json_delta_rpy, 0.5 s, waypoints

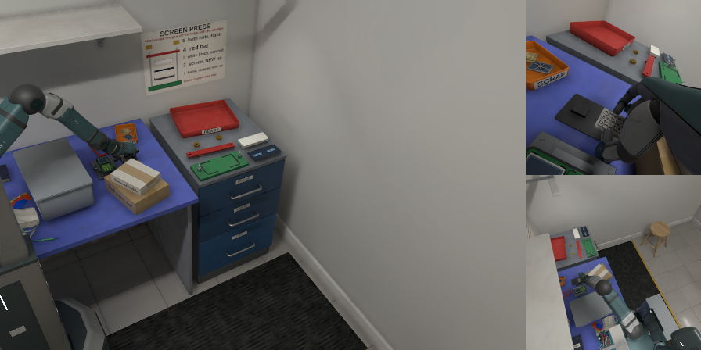R 312 -586 46, 33 -3 -94, -6 -100 1, 19, tips 18 23 107, 17 69 108, 6 45 63. Base. Camera -1228 -138 1343, 59 -47 -66, -55 -83 9

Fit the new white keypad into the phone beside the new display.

{"arm": {"position": {"x": 3.9, "y": 82.4, "z": -5.7}, "rotation": {"roll": -0.2, "pitch": -0.9, "yaw": 2.1}, "grip": 0.04, "thumb": {"thumb_x": -0.4, "thumb_y": 5.5, "thumb_z": -2.3}, "index": {"index_x": 1.2, "index_y": -7.1, "index_z": -2.9}, "middle": {"middle_x": 0.0, "middle_y": 0.1, "middle_z": 0.0}}}
